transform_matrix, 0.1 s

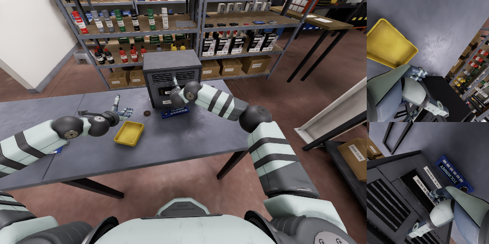R 685 24 172, 97 19 13, 13 2 -99, 81, tips 12 -10 103, 18 89 104, 4 89 104, -11 90 102. L 570 273 161, 98 -11 14, -14 3 99, 81, tips 12 11 103, 18 -87 105, 3 -90 106, -11 -90 102. Base. Camera 127 -1 571, 62 -2 -79, -4 -100 0
right matrix: 0.188 0.127 0.974 0.685 -0.982 0.017 0.188 0.024 0.007 -0.992 0.128 0.172; gripper: 0.081; thumb: 0.012 -0.010 0.103; index: 0.018 0.089 0.104; middle: 0.004 0.089 0.104; ring: -0.011 0.090 0.102
left matrix: 0.115 -0.139 0.984 0.570 0.993 0.029 -0.112 0.273 -0.013 0.990 0.141 0.161; gripper: 0.081; thumb: 0.012 0.011 0.103; index: 0.018 -0.087 0.105; middle: 0.003 -0.090 0.106; ring: -0.011 -0.090 0.102
base: 0.000 0.000 0.000

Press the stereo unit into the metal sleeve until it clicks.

right matrix: 0.183 0.139 0.973 0.702 -0.983 0.021 0.182 0.025 0.005 -0.990 0.141 0.174; thumb: 0.012 -0.010 0.104; index: 0.018 0.089 0.105; middle: 0.004 0.090 0.106
left matrix: 0.115 -0.137 0.984 0.570 0.993 0.029 -0.112 0.273 -0.014 0.990 0.140 0.160; thumb: 0.012 0.011 0.104; index: 0.018 -0.089 0.104; middle: 0.003 -0.090 0.105; ring: -0.010 -0.090 0.102
